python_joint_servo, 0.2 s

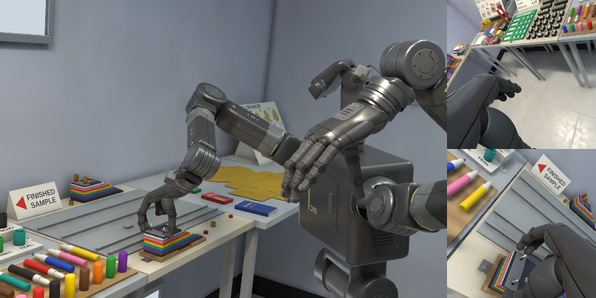R joints 125 21 -116 108 82 -92 131, 487 -117 74, 0 0 -100, 66 -75 0, 62, tips 16 8 125, 24 85 125, 6 85 126, -10 40 59, -22 40 53. L joints 19 112 24 88 110 -89 7, 382 494 354, 0 0 -100, -100 0 0, 96, tips 15 12 123, 21 -106 124, 4 -106 125, -13 -107 122, -28 -104 102. Torso joints 212. Base. Camera 788 1195 556, -32 -93 -19, -95 31 10
right.servo_j([2.177, 0.365, -2.031, 1.894, 1.430, -1.605, 2.286])
right.gripper.move(0.062)
right.move_thumb(0.016, 0.008, 0.125)
right.move_index(0.024, 0.085, 0.125)
right.move_middle(0.006, 0.085, 0.126)
right.move_ring(-0.010, 0.040, 0.059)
right.move_little(-0.022, 0.040, 0.053)
left.servo_j([0.339, 1.956, 0.419, 1.530, 1.921, -1.549, 0.115])
left.gripper.move(0.096)
left.move_thumb(0.015, 0.012, 0.123)
left.move_index(0.021, -0.106, 0.124)
left.move_middle(0.004, -0.106, 0.125)
left.move_ring(-0.013, -0.107, 0.122)
left.move_little(-0.028, -0.104, 0.102)
torso.move(0.212)
base.move(0.000, 0.000, 0.000)

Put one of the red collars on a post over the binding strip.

right.servo_j([2.193, 0.370, -2.018, 1.888, 1.445, -1.616, 2.268])
right.move_index(0.024, 0.084, 0.125)
right.move_middle(0.006, 0.084, 0.126)
right.move_ring(-0.010, 0.040, 0.063)
right.move_little(-0.021, 0.039, 0.057)
